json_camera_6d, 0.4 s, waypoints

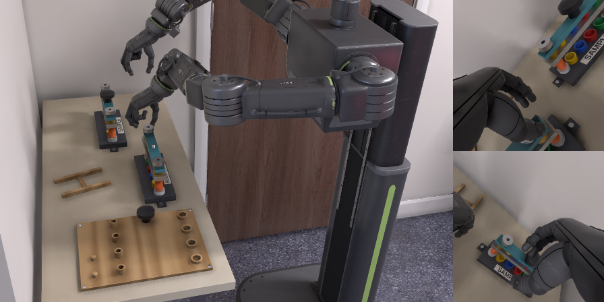R -244 -227 1548, -4 85 53, -96 11 -25, 35, tips 13 15 104, 20 63 105, 5 63 105, -8 34 55, -18 33 50. L -226 -77 1508, -4 85 53, 100 0 6, 30, tips 12 -18 104, 20 -60 105, 5 -61 105, -8 -34 56, -18 -33 50. Base. Camera 856, 4 -85 -53
{"right": {"position": [-0.244, -0.227, 1.548], "rotation": [0.269, 0.518, -0.812, -0.962, 0.110, -0.249], "gripper": 0.035, "thumb": [0.013, 0.015, 0.104], "index": [0.020, 0.063, 0.105], "middle": [0.005, 0.063, 0.105], "ring": [-0.008, 0.034, 0.055], "little": [-0.018, 0.033, 0.050]}, "left": {"position": [-0.226, -0.077, 1.508], "rotation": [-0.051, -0.532, 0.845, 0.998, 0.004, 0.063], "gripper": 0.030, "thumb": [0.012, -0.018, 0.104], "index": [0.020, -0.060, 0.105], "middle": [0.005, -0.061, 0.105], "ring": [-0.008, -0.034, 0.056], "little": [-0.018, -0.033, 0.050]}, "base": [0.000, 0.000, 0.000]}

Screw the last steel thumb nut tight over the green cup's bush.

{"right": {"position": [-0.245, -0.225, 1.547], "rotation": [0.269, 0.518, -0.812, -0.962, 0.110, -0.249], "gripper": 0.035, "thumb": [0.013, 0.015, 0.104], "index": [0.020, 0.063, 0.105], "middle": [0.005, 0.063, 0.105], "ring": [-0.008, 0.034, 0.055], "little": [-0.018, 0.033, 0.049]}, "left": {"position": [-0.203, -0.051, 1.470], "rotation": [-0.049, -0.535, 0.843, 0.998, 0.008, 0.064], "gripper": 0.031, "thumb": [0.011, -0.018, 0.104], "index": [0.020, -0.060, 0.106], "middle": [0.005, -0.061, 0.105], "ring": [-0.008, -0.034, 0.055], "little": [-0.018, -0.033, 0.050]}, "base": [0.000, 0.000, 0.000]}
